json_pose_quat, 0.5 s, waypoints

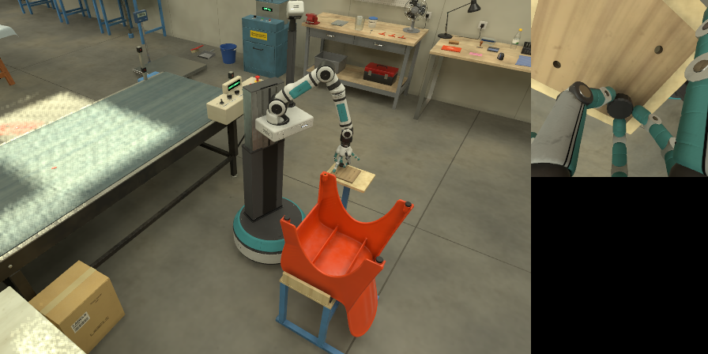R 388 294 407, 0 0 -100, -100 0 0, 32, tips 0 -21 148, 113 -36 129, 14 20 147, -15 21 147, -112 -37 129. Base. Camera 1657 -1266 1840, -63 46 -62, 59 81 0
{"arm": {"position": [0.388, 0.294, 0.407], "rotation": [0.000, 0.707, -0.707, 0.000], "gripper": 0.032, "thumb": [0.000, -0.021, 0.148], "index": [0.113, -0.036, 0.129], "middle": [0.014, 0.020, 0.147], "ring": [-0.015, 0.021, 0.147], "little": [-0.112, -0.037, 0.129]}, "base": [0.000, 0.000, 0.000]}

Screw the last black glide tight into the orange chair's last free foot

{"arm": {"position": [0.394, 0.268, 0.487], "rotation": [0.001, 0.730, -0.683, 0.000], "gripper": 0.015, "thumb": [0.000, -0.008, 0.140], "index": [0.103, -0.033, 0.138], "middle": [0.007, 0.010, 0.141], "ring": [-0.008, 0.012, 0.142], "little": [-0.103, -0.034, 0.138]}}
